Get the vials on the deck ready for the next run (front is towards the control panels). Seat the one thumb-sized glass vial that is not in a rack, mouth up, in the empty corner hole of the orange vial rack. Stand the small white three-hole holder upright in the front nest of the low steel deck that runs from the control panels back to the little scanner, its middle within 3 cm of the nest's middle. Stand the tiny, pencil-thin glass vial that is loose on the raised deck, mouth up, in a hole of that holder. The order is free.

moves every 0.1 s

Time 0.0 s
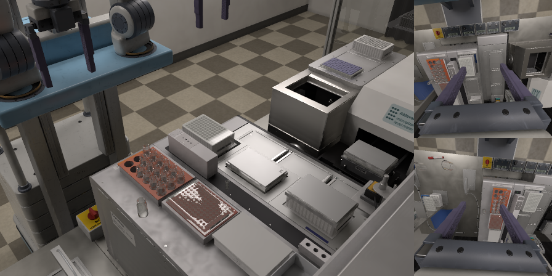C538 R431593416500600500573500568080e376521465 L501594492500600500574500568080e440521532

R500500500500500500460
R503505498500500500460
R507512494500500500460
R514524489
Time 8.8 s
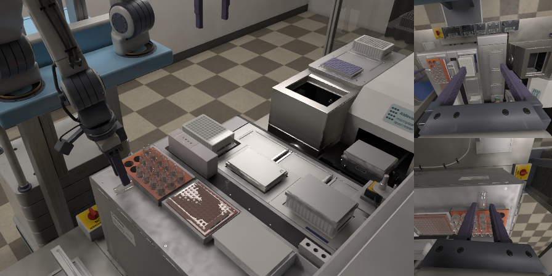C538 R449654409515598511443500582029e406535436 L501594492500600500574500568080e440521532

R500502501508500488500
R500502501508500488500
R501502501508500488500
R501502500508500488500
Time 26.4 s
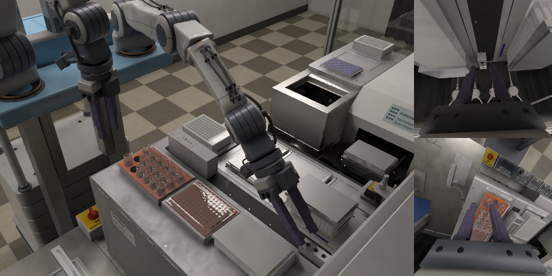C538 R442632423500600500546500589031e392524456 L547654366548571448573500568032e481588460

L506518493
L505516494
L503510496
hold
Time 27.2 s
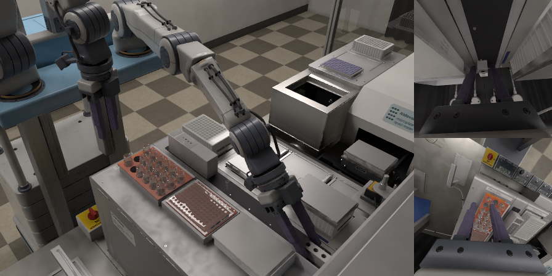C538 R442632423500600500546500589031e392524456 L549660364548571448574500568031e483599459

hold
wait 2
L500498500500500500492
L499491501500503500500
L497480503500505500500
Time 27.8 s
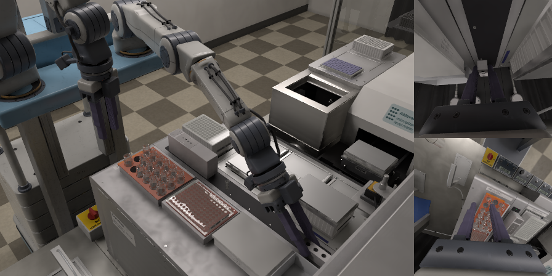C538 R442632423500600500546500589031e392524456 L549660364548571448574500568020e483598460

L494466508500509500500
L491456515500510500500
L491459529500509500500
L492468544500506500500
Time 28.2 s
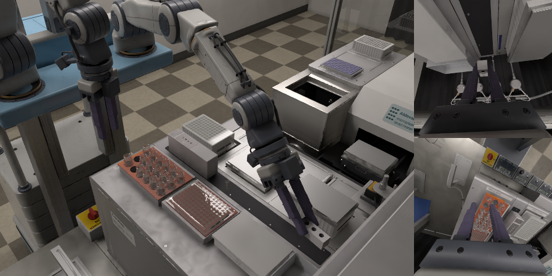C538 R442632423500600500546500589031e392524456 L546647369542570442581500559020e483578464

L493482557500502500500
L494492564501498501500
L494498568501495501500
L495501570501494501500
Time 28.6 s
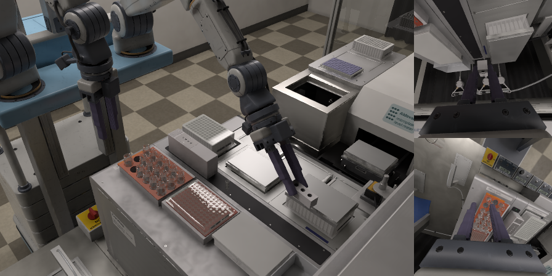C538 R442632423500600500546500589031e392524456 L544642386541570442581500558020e481557476

L495501570501493500500
L496501571501493500500
L496502570501492500500
L496502570500492501500
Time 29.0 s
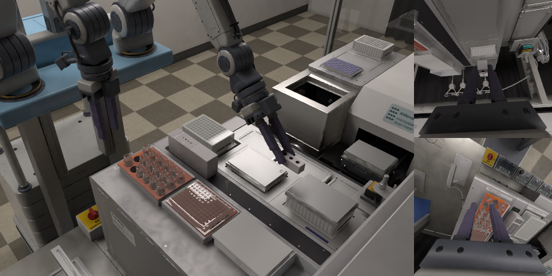C538 R442632423500600500546500589031e392524456 L542642414547570446576500565020e479545487

L496502570500491501500
L496501570500491501500
L496500570501490500500
L496500570501489500500
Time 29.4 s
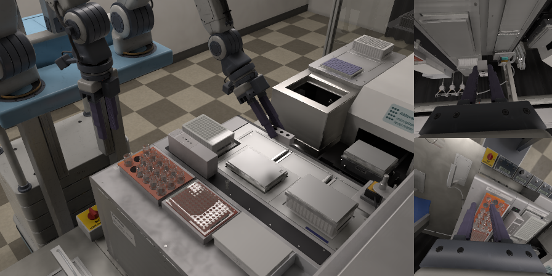C538 R442632423500600500546500589031e392524456 L541642438552570451568500573020e477537498

L496503569501488500500
L496507569500488500500
L497515566500488500500
L497525563500488500500
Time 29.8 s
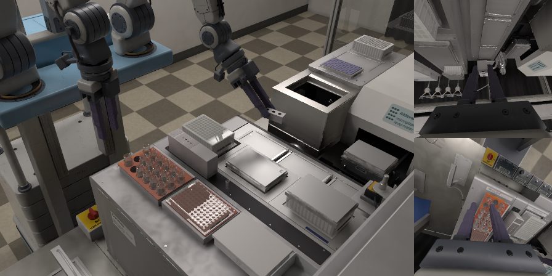C538 R442632423500600500546500589031e392524456 L540644462558570459557500582020e476533507

L497538554501489500500
L497548546501490500500
L498557534501492500500
L498562525500494500500
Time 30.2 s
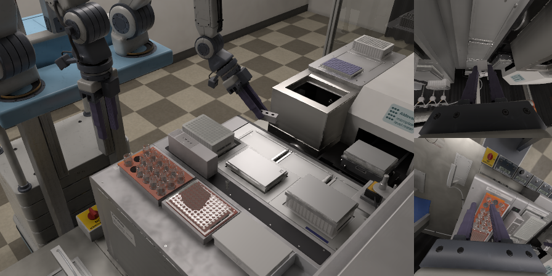C538 R442631423500600500546500589031e392524456 L539659479562571467547500588020e489542505

L498562518500496500500
L498559514500497500500
L498548511500498500500
L499536508500498500500
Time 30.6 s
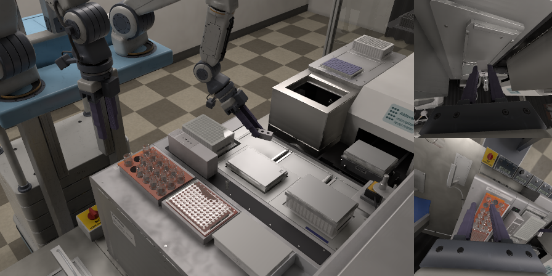C538 R442631423500600500546500589031e392524456 L538678484564571469543500590020e506562500

L499521505
L500510502
hold
hold
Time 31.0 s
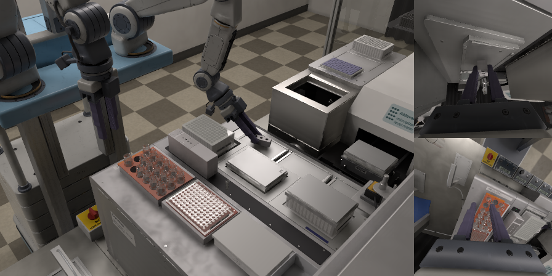C538 R442631423500600500546500589031e392524456 L538686486564571470542500591020e509568500

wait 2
L500502500
L500505500
L500507500
L500507500
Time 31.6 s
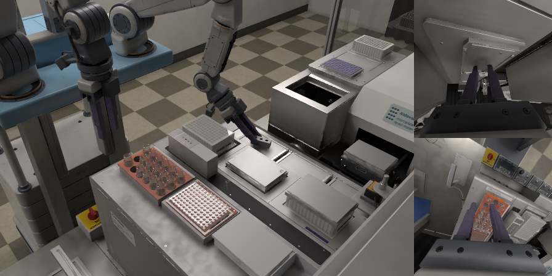C538 R442632423500600500546500589031e392524456 L538687486564571470542500591020e509570499

L500506500
hold
L500500500
hold
hold
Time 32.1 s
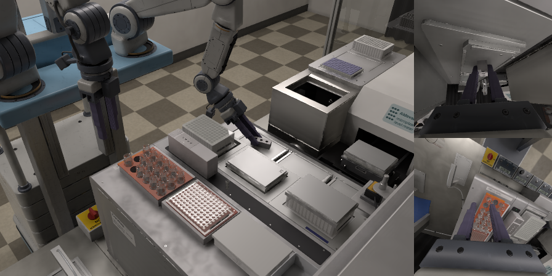C538 R442632423500600500546500589031e392524456 L538688486564571470542500591020e510571499

hold
hold
hold
L499500500500500500510
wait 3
L499498500
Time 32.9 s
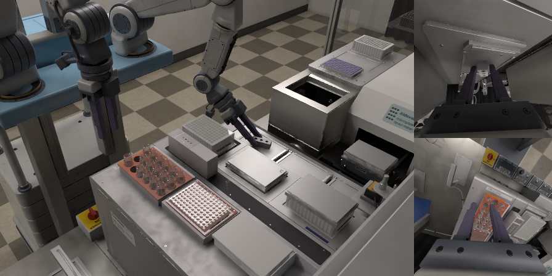C538 R442631423500600500546500589031e392524456 L538688486564571470542500591030e510571499

L498490501
L496478501500500501500
L494462500501501503500
L493450497503502506500
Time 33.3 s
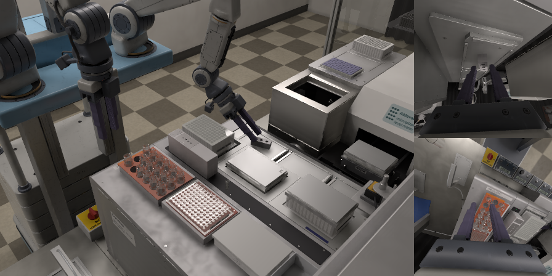C538 R442632423500600500546500589031e392524456 L537681486563572470542500591030e506563501

L493443491505503510500
L493439486508504515500
L492439480509506518500
L491441476510507518500
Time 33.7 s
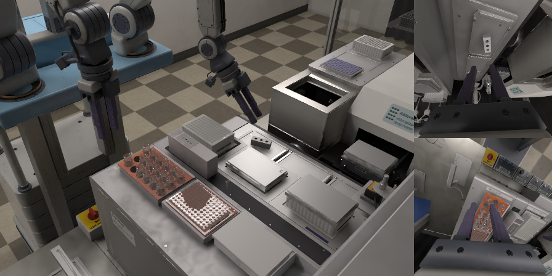C538 R442632423500600500546500589031e392524456 L535661481550582473547500588030e485538508

L490454475509507516500
L489467474508507513500
L489477473506507511500
L489481470506508509500
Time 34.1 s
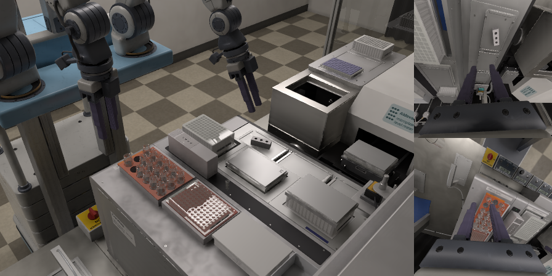C538 R442632423500600500546500589031e392524456 L532648474535591478553500585030e473530510

L484486458507509510500
L480490447508510511500
L477495439508509511500
L477498436508508510500
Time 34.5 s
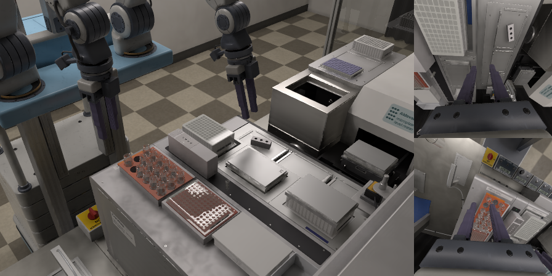C538 R442632423500600500546500589031e392524456 L525643456520597484563500578030e472533503

L477501436508507509500
L477502435508506509500
L476502436508506509500
L476504437507505509500
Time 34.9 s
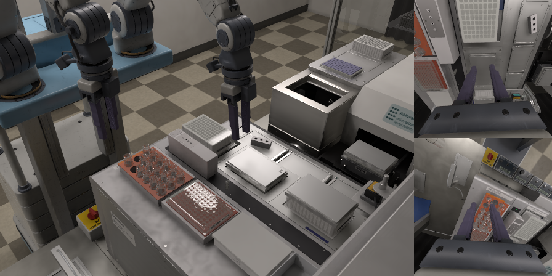C538 R442631423500600500546500589031e392524456 L518643433508599493569499573030e474542487

L478511440506505507500
L481518446505505506500
L486522458
L490521470501502502500
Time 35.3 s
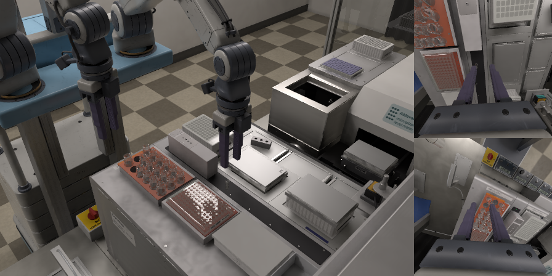C538 R442632423500600500546500589031e392524456 L511647416501600500572499569030e476557472

L495514484
hold
L500502498
hold
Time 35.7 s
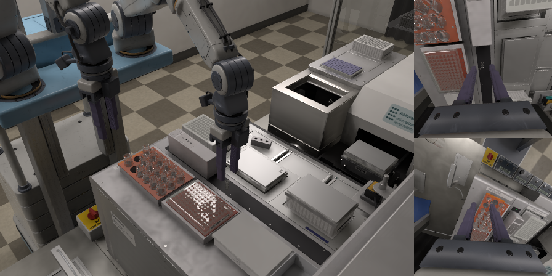C538 R442632423500600500546500589031e392524456 L509652410500600501573500568030e476561469

hold
L500505499500500500490
L500511498
L500515498
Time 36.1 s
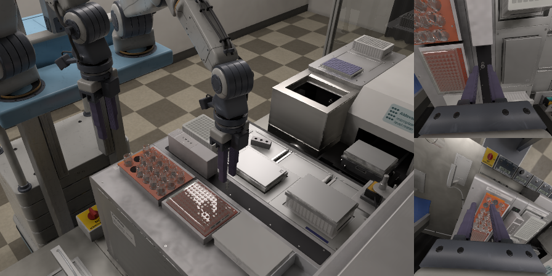C538 R442632423500600500546500589031e392524456 L509655410500600500573500568020e476562469

L500515498
L500510499
hold
hold
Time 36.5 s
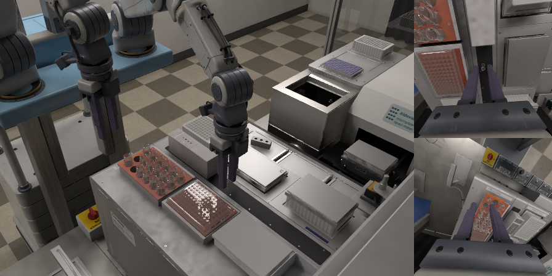C538 R442632423500600500546500589031e392524456 L509658409500600500573500568020e477564468

hold
L500500500500500500486
hold
hold
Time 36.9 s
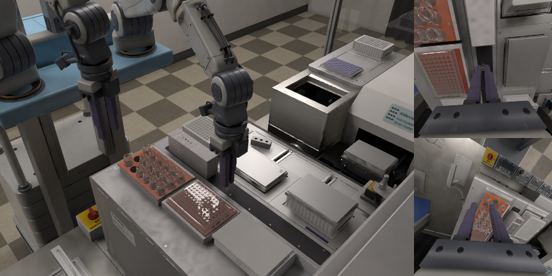C538 R442632423500600500546500589031e392524456 L509658409500600500573500568007e477564468

hold
L500498500500500500497
L500491501500500500504
L500480502
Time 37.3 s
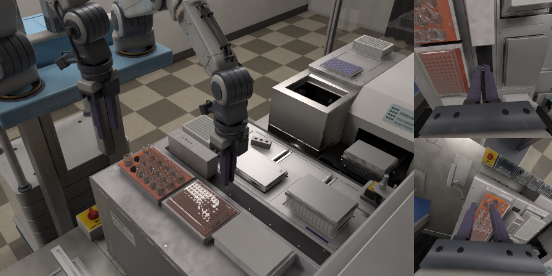C538 R442632423500600500546500589031e392524456 L509656409500600500573500568007e477564468

L500466505
L501457509500499500500
L508461525500497500500
L516472541500494500500
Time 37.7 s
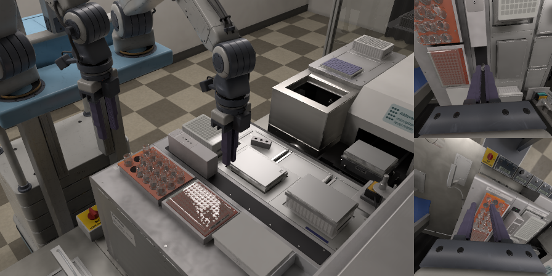C538 R442632423500600500546500589031e392524456 L511643415500600500572500570007e475556473

L522485554500492500500
L525494559500491500500
L525498561501490500500
L526500562501490500500
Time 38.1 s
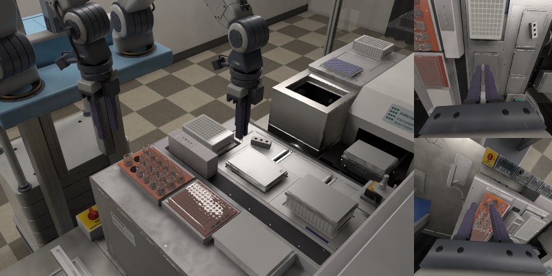C538 R442632423500600500546500589031e392524456 L519641435500600500564500577007e477546485

L526500562501490500500
L526500562500491500500
L526500561500491500500
L525501561501491500500
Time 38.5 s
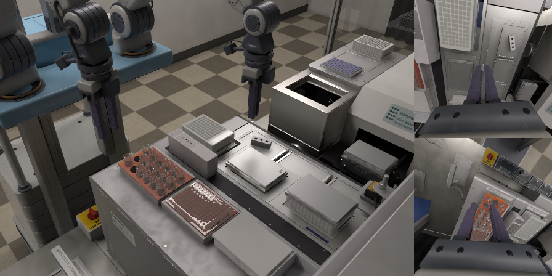C538 R442631423500600500546500589031e392524456 L529641457500600499554501584007e480540496

L525506560501490500500
L525514558501491500500
L522528552500492500500
L519540544500494500500
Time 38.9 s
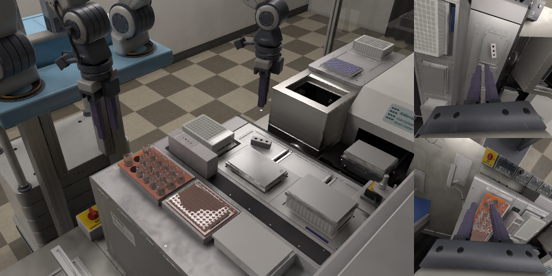C538 R442631423500600500546500589031e392524456 L537647476499600499545501589007e485539505

L513552533501495499500
L509558522501497499500
L505559513
L503555508
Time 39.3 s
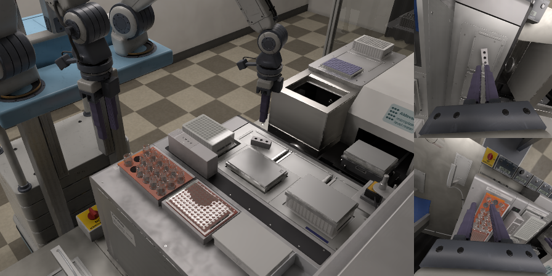C538 R442632423500600500546500589031e392524456 L540667484500600500542500591007e495547505

L502544505
L501532503
L501518501
hold
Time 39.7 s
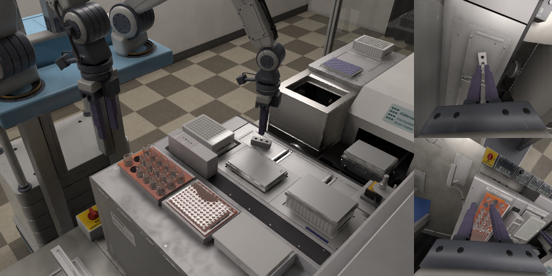C538 R442631423500600500546500589031e392524456 L540678485500600500542500591007e501554503

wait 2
L499500500
L499501500
L499502500
L499504500
L499506500
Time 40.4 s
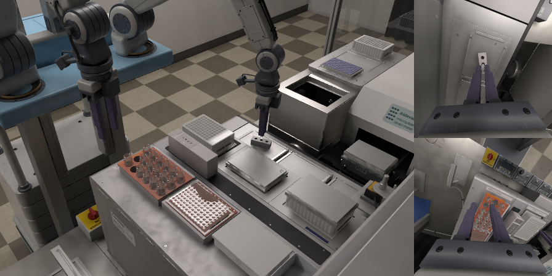C538 R442632423500600500546500589031e392524456 L540679485500600500542500591007e502555503

L500507500
L500507500
L500507500
L500507500
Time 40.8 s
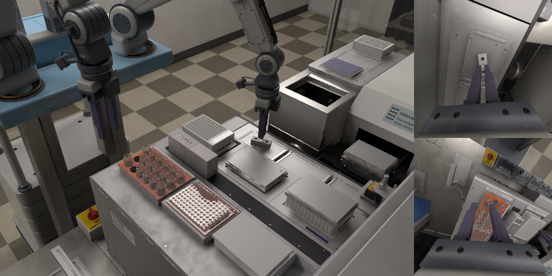C538 R442632423500600500546500589031e392524456 L540681485500600500542500591007e503557502

L500507500
L500507500
L500507500
L500506500
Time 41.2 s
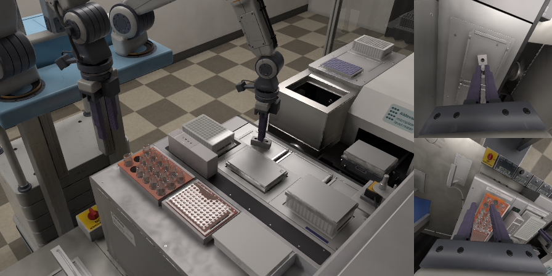C538 R442631423500600500546500589031e392524456 L540684485500600500542500591007e504558502

hold
hold
hold
L500500500500500500517
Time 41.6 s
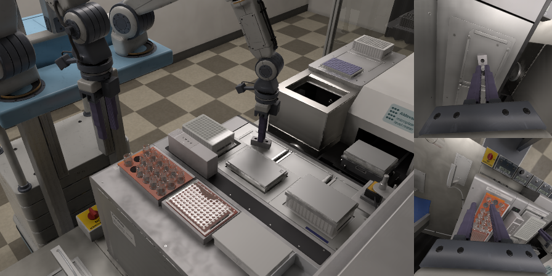C538 R442631423500600500546500589031e392524456 L540684485500600500542500591007e504559501

hold
hold
L500493500
L500484500
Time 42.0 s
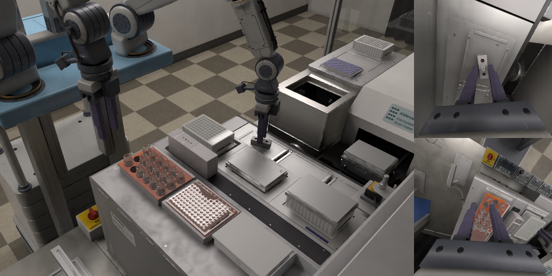C538 R442632423500600500546500589031e392524456 L540684485500600500542500591024e504559502

L500469500
L499457500
L500449500
L500447500
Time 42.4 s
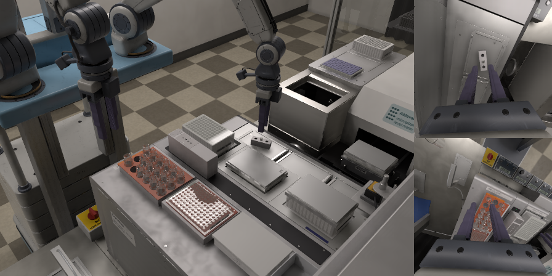C538 R442632423500600500546500589031e392524456 L540671485500600500542500591024e498550504

L500455500
L500466500
L500480500
L500490500
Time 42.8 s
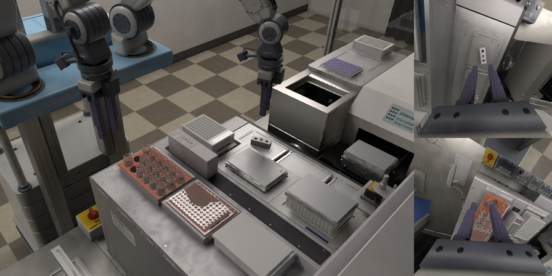C538 R442632423500600500546500589031e392524456 L540658485500600500542500591024e492543507

hold
hold
hold
hold
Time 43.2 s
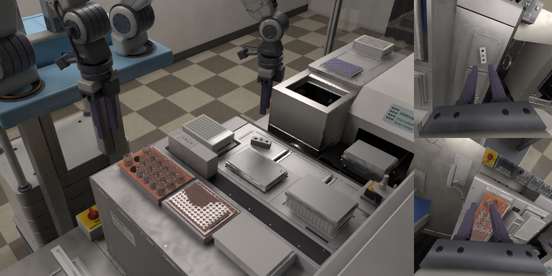C538 R442632423500600500546500589031e392524456 L540657485500600500542500591024e492543507

hold
hold
hold
hold
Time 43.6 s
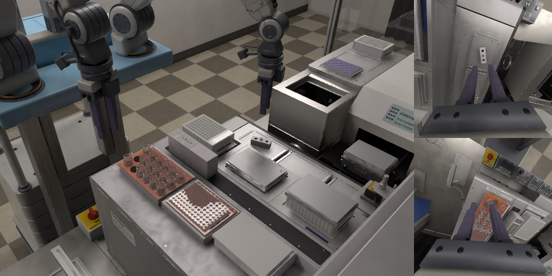C538 R442631423500600500546500589031e392524456 L540657485500600500542500591024e492543507

hold
hold
hold
hold
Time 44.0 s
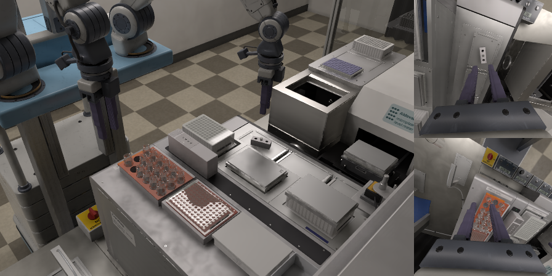C538 R442631423500600500546500589031e392524456 L540657485500600500542500591024e492543507

done
